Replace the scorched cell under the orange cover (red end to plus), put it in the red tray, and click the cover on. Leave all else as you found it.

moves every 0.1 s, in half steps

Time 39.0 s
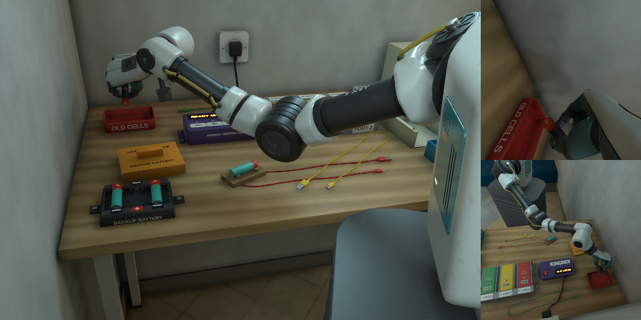C530 R430594488479574563403490478006t515532625i516560626m507546563r490544556l478542550e525583420

R499514513500498500500t501511497i502489497
R497532527t500510497i501491497r500499500
R498548534501496501500t500509498i501492498m500499501r500499501l501500501
R498550526t500508498i501492498m500499502
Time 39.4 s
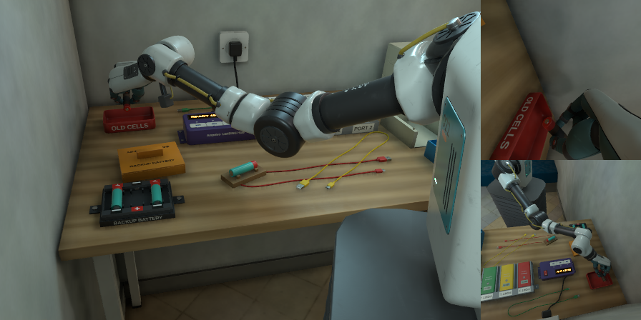C530 R430601493477574563403490477006t515532625i515561626m507545563r490543556l478542551e524581421

R500550514t500507498i501493498r500499502l501499502
R502544504m500499502r500499502
R501536499m500500502r500499502l500499502
R503530497i501493498m500500503l500500502
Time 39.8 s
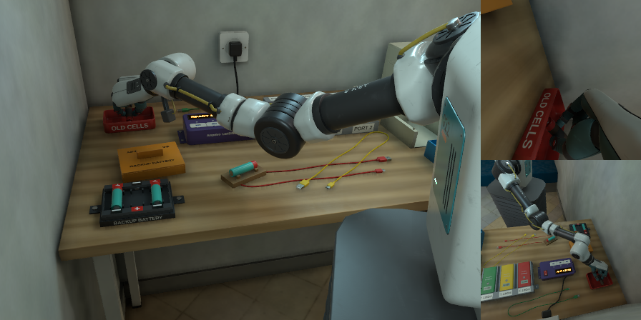C530 R429610495477574563403490476006t514532625i515561626m507544565r490542559l478540553e524582421

R501522499t501506498r500500502
R501518501
R500508500
hold
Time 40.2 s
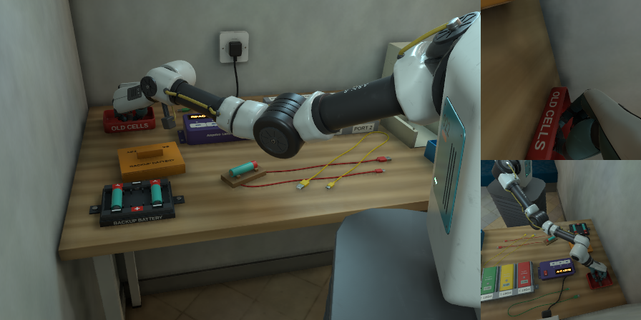C530 R429614495477574563403490476006t514532624i515560626m507544567r490542560l478541554e524581421

hold
hold
Rt500503499i500497499
Rt501500500i500499500
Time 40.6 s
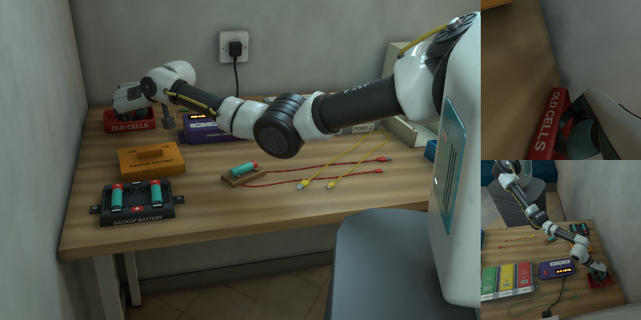C530 R429614495477574563403490476006t514532624i515561626m507544567r490542560l478541554e524581420

Rt500498500i500502500
Rt500496500i499504500
Rt501493500i500507499m500500502r500499501l500500501
Rt501493500m500499503r500500502l501499503
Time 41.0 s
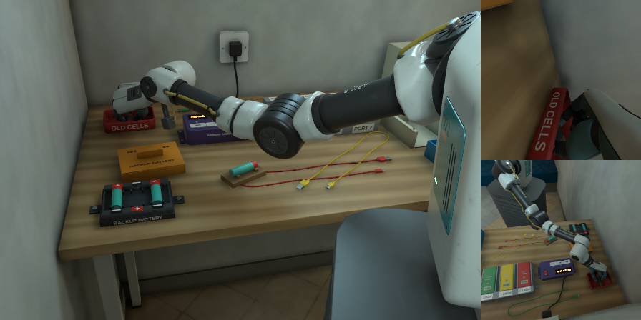C530 R429614495477574563403490476011t514529624i515564626m507544568r490542560l478541554e524581420

Rt502494500i500503500m500498504r500500502l501499504
Rt502496500m500499504r500500502l501499503
R503482497r500500502l500499502
R503454497t503498501r500500502
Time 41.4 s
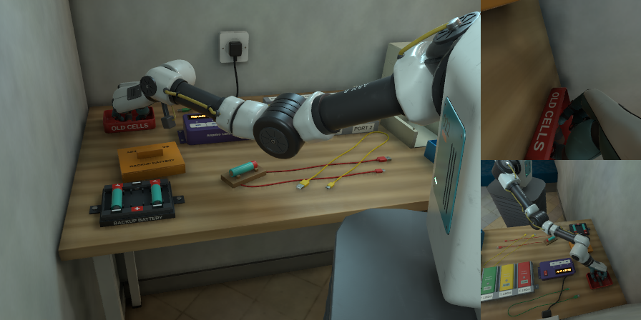C530 R429613495477574563403490476017t515523624i515568626m507543572r490541563l479539558e524581420

R515430490499490499500t502501501m499501502r500500502l500500501
R539422473494474497500t500503500
R568432454491456495500r500499501
R590444437490440493500r500499501
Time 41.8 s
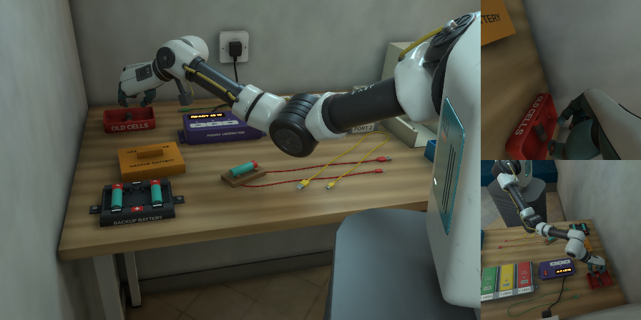C530 R437600490468577556409491459016t516525624i515568626m506544574r490541565l478539559e532584426

R601458425490430490500t499501500
R608470418490422488500
R608480415491420486500
R611488415492420485500
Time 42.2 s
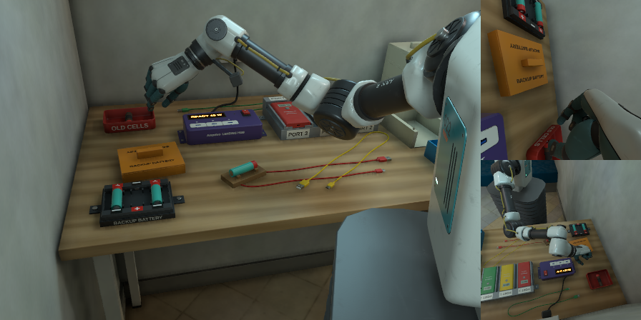C530 R456596474452582532438495421015t515526624i515568626m506544574r490540566l478539559e555581440

R609492416494420483500
R608494418494420483500
R608494415497420483500
R608496415500420483500
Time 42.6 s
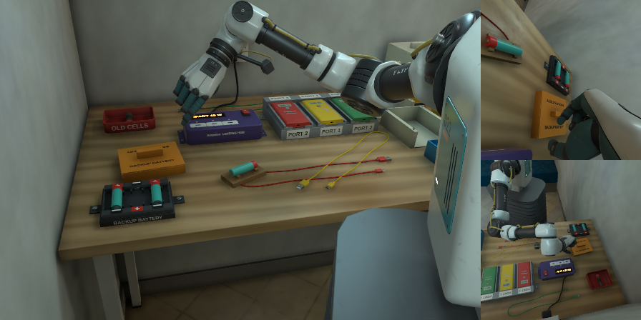C530 R476596458452587506484498401015t515526624i515568626m506544574r490540566l478539559e569572448

R607500416502422483500
R604506416502422483500
R597510421504428484500
R586510430504436487500
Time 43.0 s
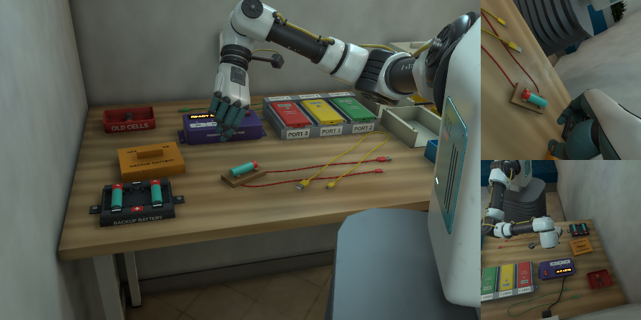C530 R493597444461591489527500404015t515526624i515568626m506544574r490540566l478539559e576567451

R571510443504448490500
R554508455504460493500
R537506469503472494500
R519500482
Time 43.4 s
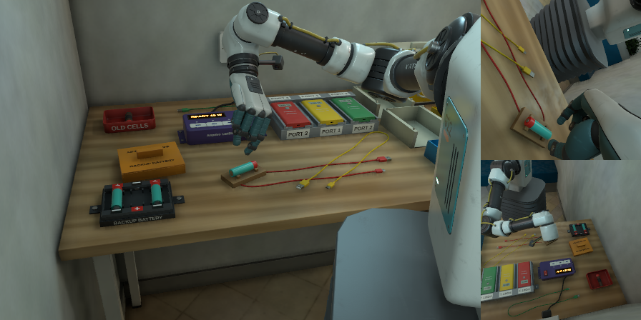C530 R504599435470594482552501415015t515526624i515568626m506544574r490540566l478539559e579566451

hold
hold
hold
R501518496500498500500
R501538496500496500500
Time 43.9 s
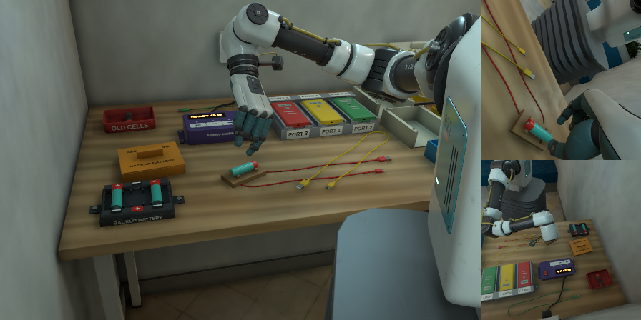C530 R505600434471594481555500416015t515526624i515568626m506544574r490540566l478539559e579567451

R503548494
R501540499
R503532497
R501526499
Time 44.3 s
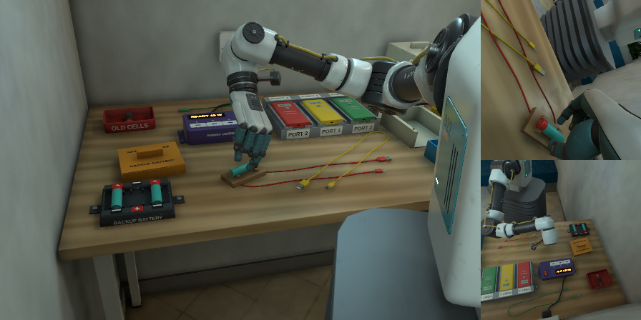C530 R505609434471594480556500417015t515526624i515568626m506544574r490540566l478539559e579573448

R500516497
hold
hold
hold
R503496497t500505500i500494500
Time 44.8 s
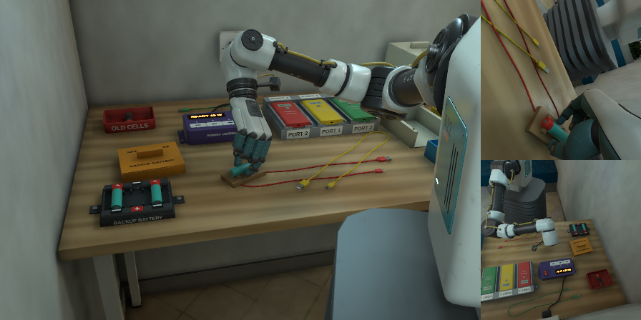C530 R505612434471594481556500417015t515526624i515568626m506544574r490540566l478539559e578575447

hold
Rt500505500i500493500
Rt500505500i501493500
Rt500505500i501493500
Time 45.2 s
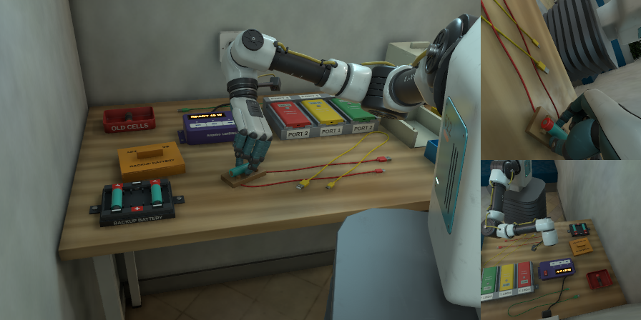C530 R505612434471594481556500417007t515531625i515561626m506544574r490540566l478539559e579574447

Rt500503499i501495498
Rt501509497i502489496m500500498r500500499l501500499
Rt502515494i503484493m500500497r500500497l501500497
Rt502518494i503483494
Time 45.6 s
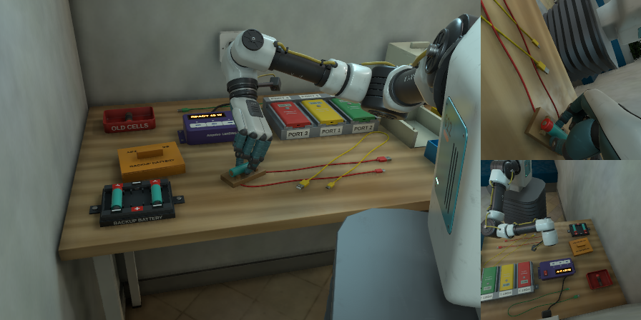C530 R505612434471594481556500417005t515531624i516559626m506544573r490540565l479539558e579574447

Rt502518494i502483494m500500497r500500497
Rm500500497r500500497l501500498
Rm500500497l501501498
Rm500500497r500500497l500500498
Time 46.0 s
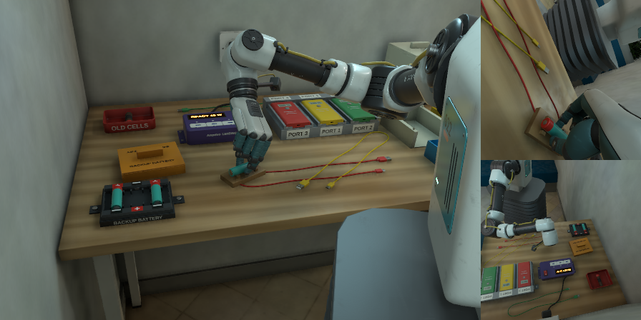C530 R505612434471594481556500417005t515532624i516559626m506544569r490540561l479540555e579574447

Rm500500497r500500497l500500498
R501484499
R501464499m500500497r500501497l500501498
R501444499
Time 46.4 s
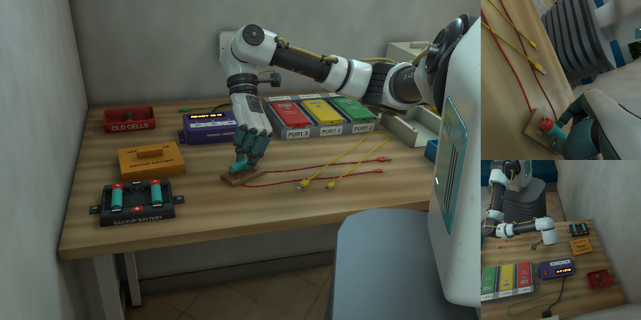C530 R505608434471594481556500417005t515532624i516559626m506544566r490541558l479540552e579573448

R500434497
R500438497m500500497r499501499l500501499
R500450497
R503466497
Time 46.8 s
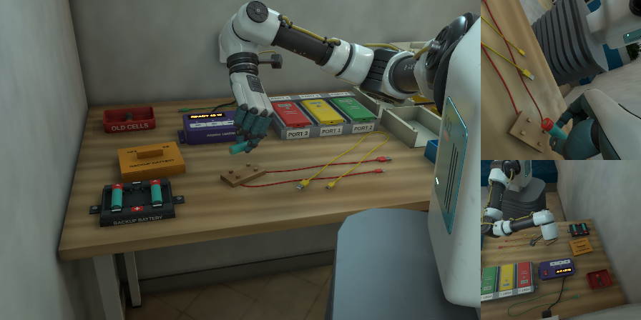C530 R505599434471594481556500417005t515532624i516559626m506545563r490542557l478541551e578567451

Rm500501499r500502499l500501499
R501492499
hold
hold
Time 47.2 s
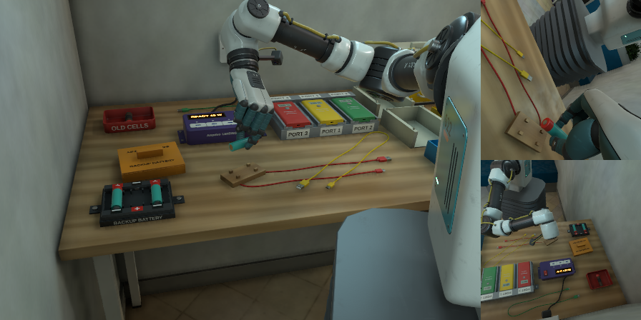C530 R505597434471594481556500417006t515532624i516559626m506545562r490543556l478542551e578566451

B500501500
B498507499
R501496496 B494519497
B490534495
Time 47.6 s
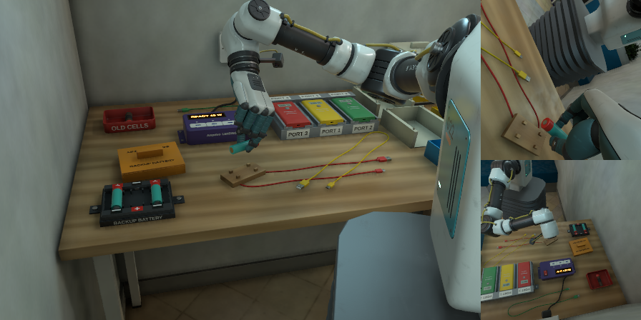C530 R506597430471594480555499417006t515532624i516559626m506545562r490543556l478542550e579566448

B487546493
B484554491
B483558491
B483558491
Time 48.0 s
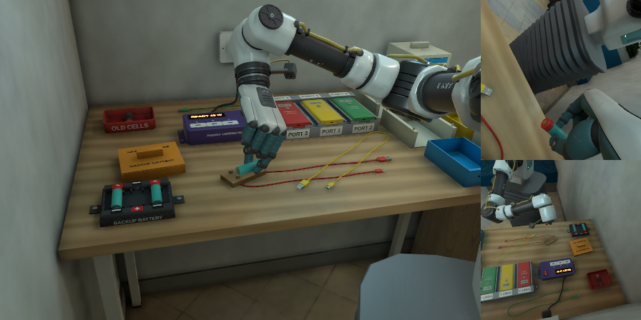C530 R509596407471594482553500415006t515532624i516559626m506545562r490543556l478542550e582566427

B485553492
B487544493
B491532495
B495518497
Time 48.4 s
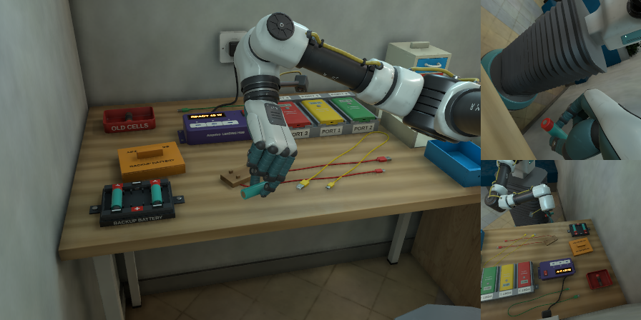C530 R512596391470594482552500414006t515532624i516559626m506545562r490543556l478542550e585566407

hold
hold
hold
hold
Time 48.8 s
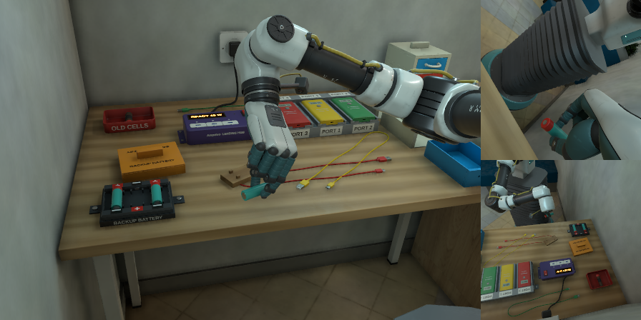C530 R512597392470594482552500414006t515532624i516559626m506545562r490543556l478542550e585566405

hold
hold
hold
hold
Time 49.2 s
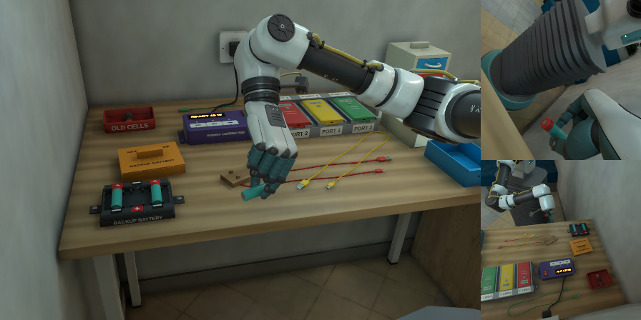C530 R511597391470594482552500414006t515532624i516559626m506545562r490543556l478542550e585566405

R482498503500520500500
R461500506498540499500
R434502512497564500500
R420502516497580500500
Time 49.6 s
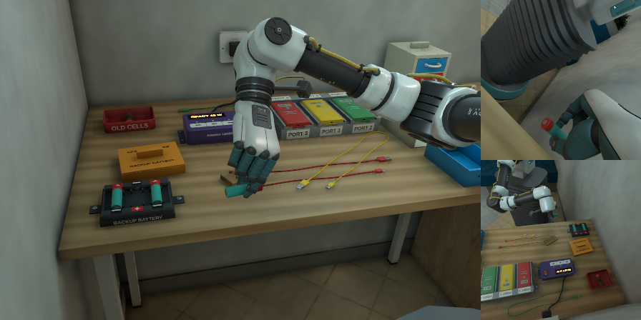C530 R503597394467594490525499403006t515532624i516559626m506545562r490543556l478542550e584568405

R411500518497590500500
R411498518497590500500
R409498517496590502500
R408496518497590503500
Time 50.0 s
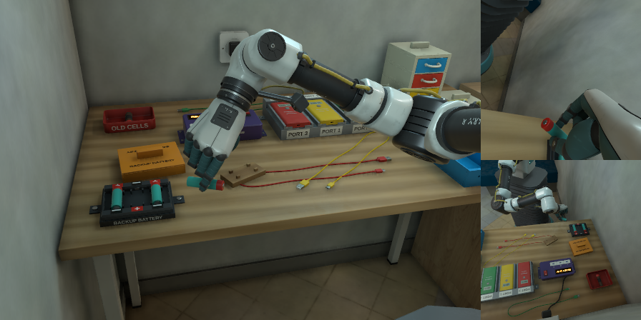C530 R486598398467594507467496406006t515532624i516559626m506545562r490543556l478542550e581573402

R406496517499592504500
R405496519499592504500
R408502516499588504500
R409506517499586504500
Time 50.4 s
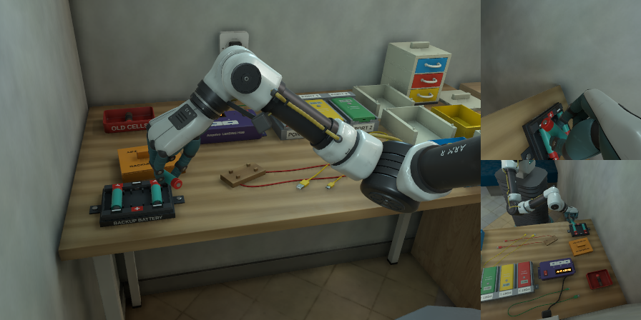C530 R468599403475594523421494439006t515532624i516559626m506545562r490543556l478542550e567590391

R419510515500578503500
R430512514500570503500
R448512508503554503500
R464510506503538503500
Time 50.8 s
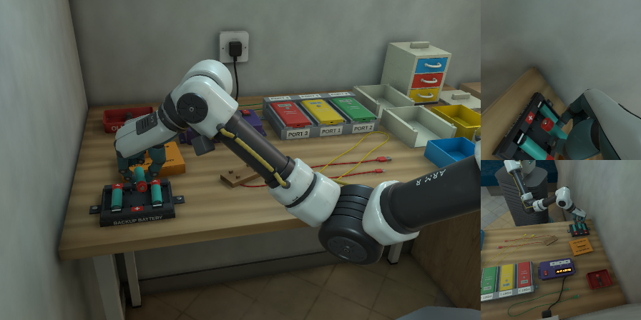C530 R456602406485594530403492477006t515532624i516559626m506545562r490543556l478542550e548600372

R479504503503522500500
hold
hold
R503496497502500501500
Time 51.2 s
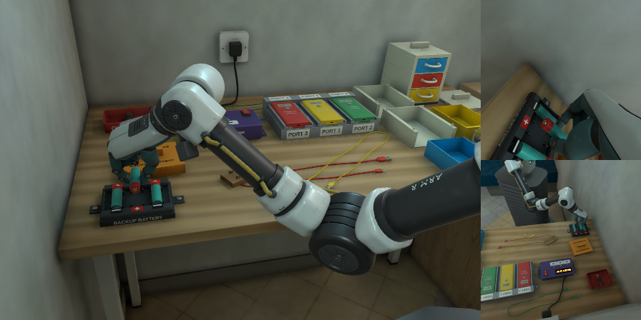C530 R454602406487594532402492483006t515532624i516559626m506545562r490543556l478542550e543600367

hold
hold
R500512497500496500500
R500528497500494500500
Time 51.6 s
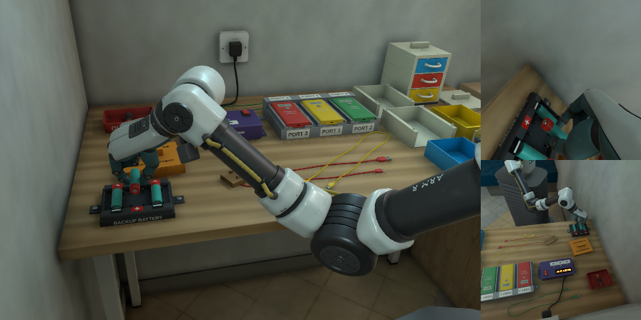C530 R454603406486594532402492482006t515532624i516559626m506545562r490543556l478542550e544601367

R500536497500494500500
R501530498
R501522498
R501518496
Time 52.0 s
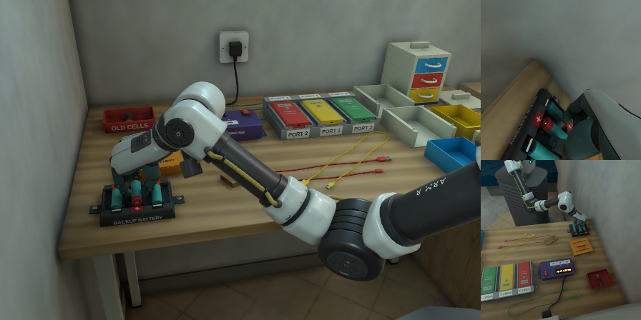C530 R454610406486594532402492480006t515532624i516559626m506545562r490543556l478542550e546603367

R501516496
R501516496t503518494
hold
hold
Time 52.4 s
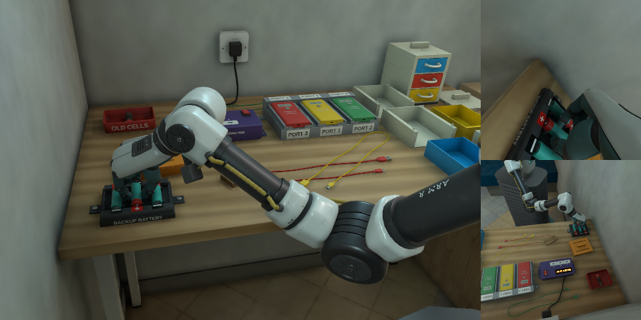C530 R454611406485593532402491480005t515532624i516559626m506545562r490543556l478542550e547603366

R501502498t503513496i502487495
R501496498t501504499i501495499
R501494498t500499500i500501500
R501494498t500497500i500503500
R501484498
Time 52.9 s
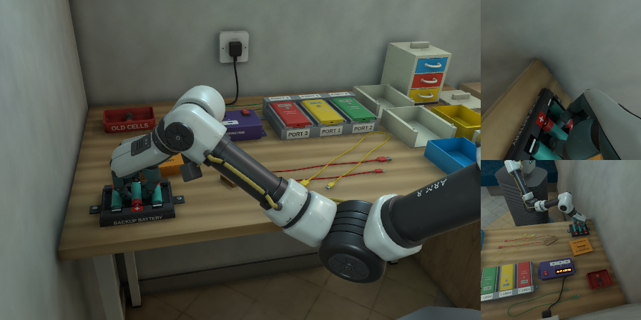C530 R454611406486594532402492480008t515530624i516561626m506545562r490543556l478542550e547603366

R503474500t500498500
R503466500
R504470498t500501500i499502500m500499505r500498504l500498504
R503478497m500498507r500499503l500499503
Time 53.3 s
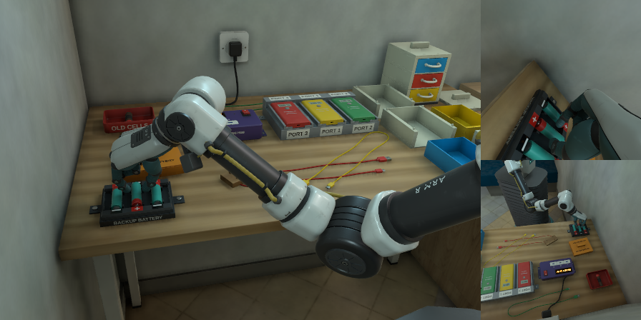C530 R454607406486594532402492480011t515528624i516562626m506545563r490543556l478542551e546602367

Rm500499508r500498507l501498506
Rr500499504l501499502
R501496498m500501504l501498504
Rm500500502r500500502l501499503
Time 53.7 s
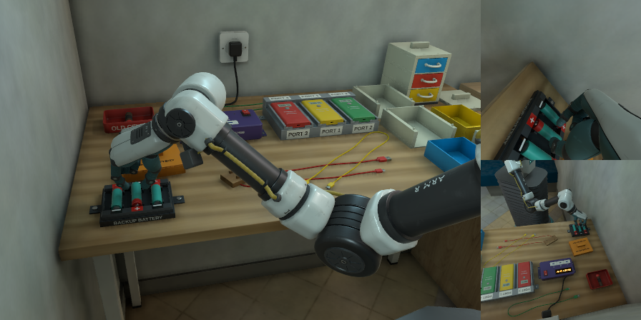C530 R454606406486594532402492480010t515530624i515564626m506544571r490541562l479539557e545601368

Rt500504501i501493500m500500503r500499504l500500504
R501500498
R501502498t500505500i501493499m500500502
R501504498t500506500i501493500
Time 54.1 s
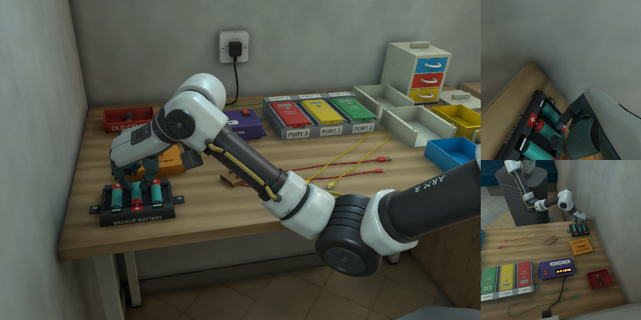C530 R454607406486594532402492480002t515534625i516557625m506544574r490540566l478539560e546601368

R500502497t500506500i501494500
R500504497t500505500i501494500
R501508496t500506500
R501516496t500504498i500495498
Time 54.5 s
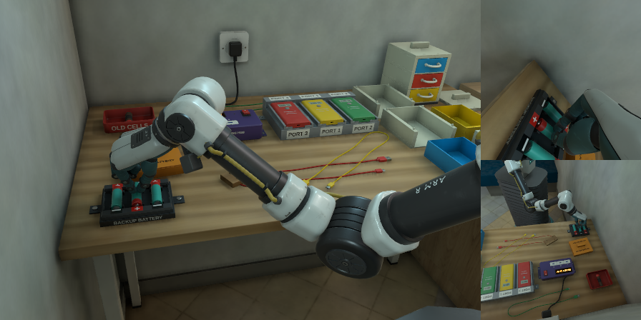C530 R454608406485594532402492480000t515539625i517551626m506544574r490540566l478539560e546602367

R502522494t501509497i501491497m500500498r500501498l501500498
R502528494t501511496m500500497r500500497
R504530495t502510498i501494498l501500497
R504532495t503514496i502490496m500500497r500500497
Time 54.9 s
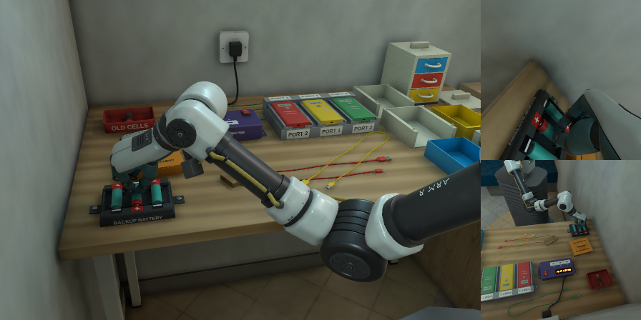C530 R454609406484593533403490480000t513539625i517550625m506544571r490540563l479539557e547603366

R504532495t503512497i502491497m500500497r500500497l500500498
Rt502504499i500498500r500501498l500501498
Rt502503499i500501500m500500501r500501501l500500501
Rt502507498i500495498m500500503
Rt503512496i502490496m500500501r500501500l501500500
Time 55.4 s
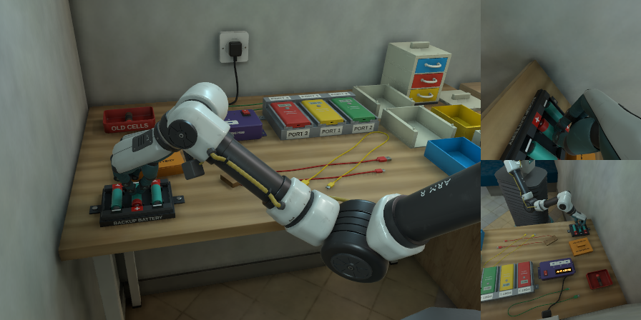C530 R454609406484593533403490480000t513540625i517551625m506544570r490541563l479540557e547603366

R503528497t503508498i501495498m500500499r500500499l500500499
R501508498t502503499i500501500m500500499r499500500l500500499
R502484501t502494500i499510501m500500502r500500502l500500502
R502462507493504496500t502488500i498518501m500500504r500500502l500500502
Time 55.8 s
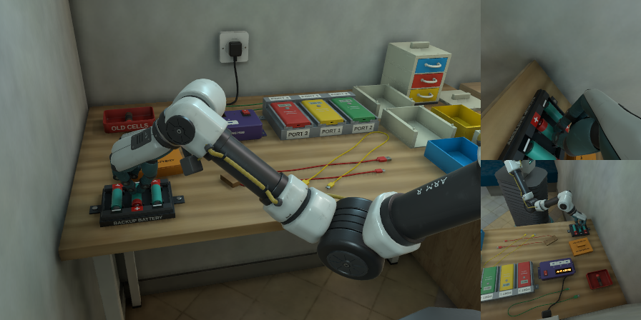C530 R454608406486594531402492480000t514537625i517552626m506544571r490541563l479540557e546602367

R501442514489514498500t502487500i498520501m500500504r500500502
R504440532473536498500i499512498r500500502l500500502
R505452552457556498500t500496500
R507468569446568498500i500500499
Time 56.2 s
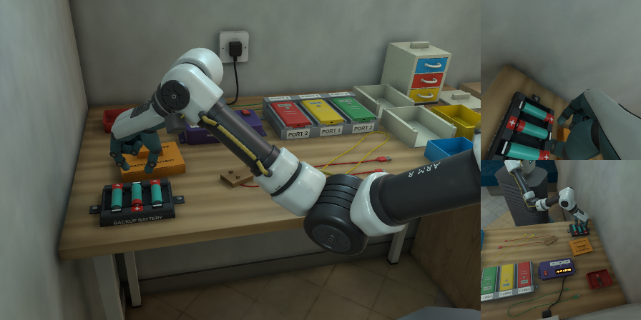C530 R455599413493599514401492507015t515526625i515568625m506544574r490541565l478540559e542596373

R506480573444570504500r500499501l500499500
R508490573446572511500
R511494570447572518500
R514496567449572525500
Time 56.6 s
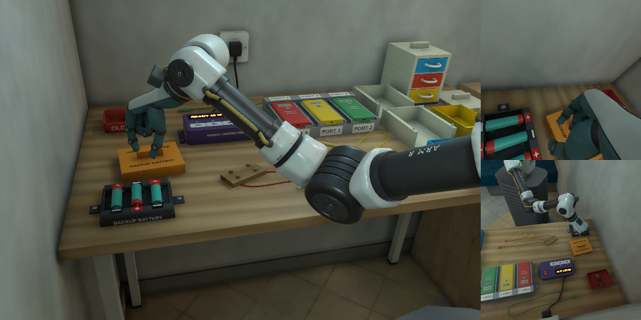C530 R456597426485597483416496553015t515526625i515568625m506544574r490540566l478539559e543588382

R515500568451572532500l501500500
R515502566457572537500
R515502563463570540500
R514500551469562539500
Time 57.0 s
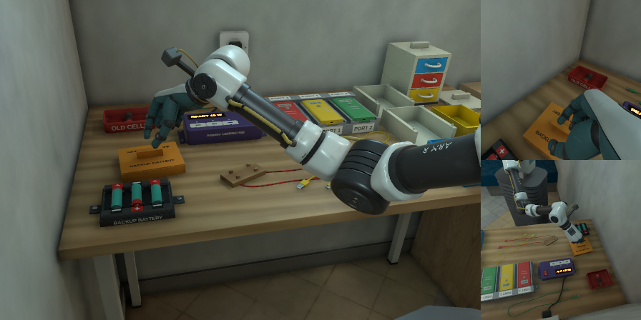C530 R457598439452583472449499586015t515526625i515568625m506544574r490540566l479539559e555588388

R513498543476552534500
R510498532484540528500
R505498522490530521500
R504498511495518512500
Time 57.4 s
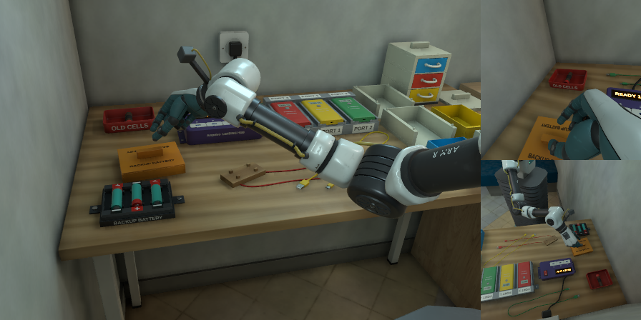C530 R458597445432570478472502596015t515526625i515568625m506544574r490540566l479539559e561590389

hold
hold
R500496497500500500500
hold
R494506495
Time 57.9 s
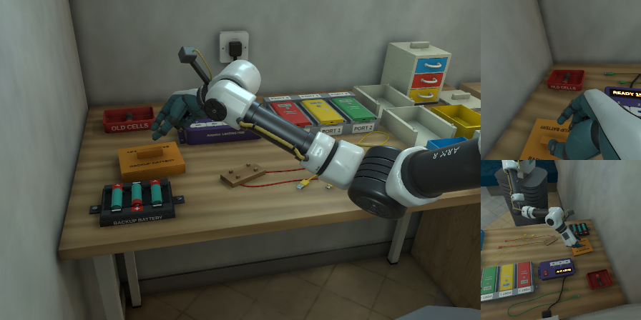C530 R458597445431569479474503596015t515526625i515568625m506544574r490540566l479539559e562591388

R484524488500502500500
R479536485500504500500
R482540487
R492536493
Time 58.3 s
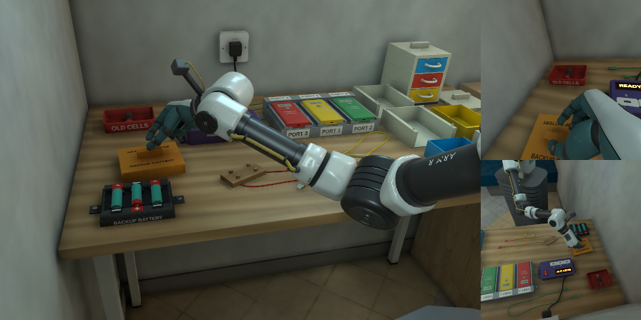C530 R454604444431570480475503597015t515526625i515568625m506544574r490540566l479539559e558594384

R500532497
R504522498
hold
R503500497
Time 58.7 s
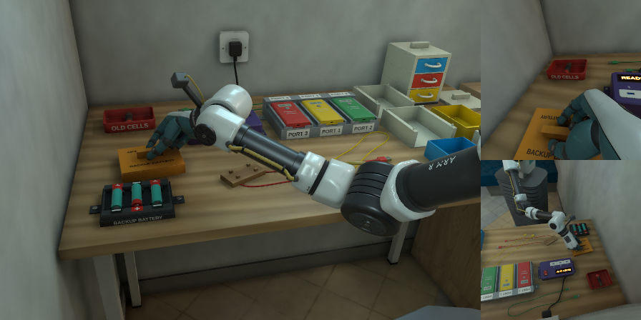C530 R454609444431569480475503597015t515526625i515568625m506544574r490540566l479539559e558595383

hold
hold
Rt500506499i500496500
hold
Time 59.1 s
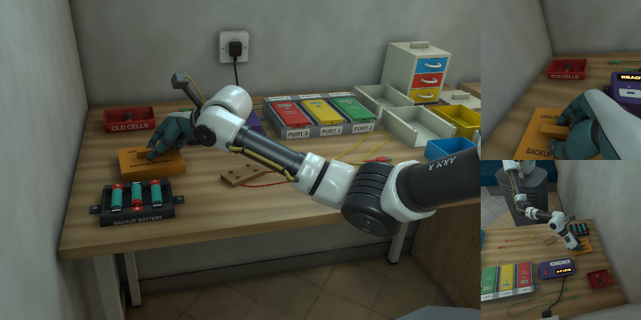C530 R454609444431569480475503597012t515529624i515566625m506544574r490540566l479539559e558595383

Rt500506500i500496500
Ri500496500
Rt500503500i500496500
Rt500504500i500496500
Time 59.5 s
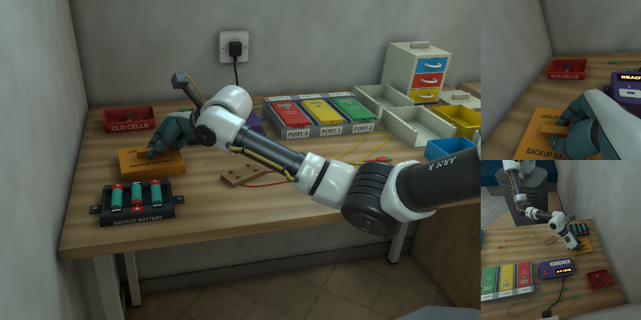C530 R454609444431569480475503597005t515533624i515562625m506544574r490540566l479539559e558595383

Rt500505500i501495500
Rt500499500i501495500
Rt501509497i502491497m500500499r500500499
Rt502520492i503481492m500500497r500500497l500500498
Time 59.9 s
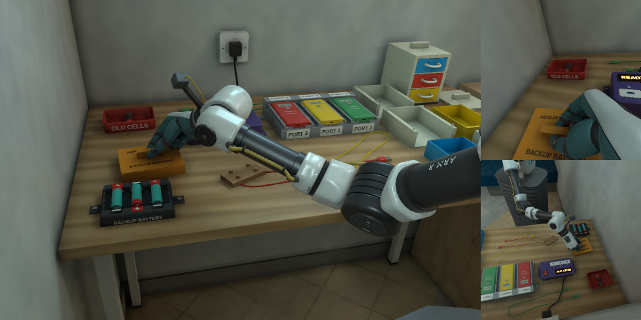C530 R454609444431570480475503597003t515534625i516559625m506544574r490540566l479539559e558595383

R500492497t503529487i504475487l501500497
R500472497i504476488m500500497r500500497
R501446493i504475488m500500497r500500497l501501497
R504428474500502500500m500500497r500500497
